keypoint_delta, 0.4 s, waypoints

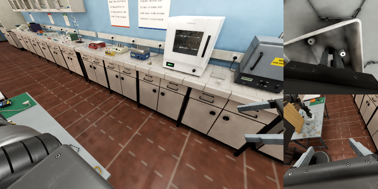R 312 263 208, -72 59 37, 45 -1 89, 110. L -734 767 299, 0 100 0, 88 0 48, 15. Base. Camera 791, 0 61 79, 100 0 0

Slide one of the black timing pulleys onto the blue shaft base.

R501500499 L501477500485500493511500507 B500500500
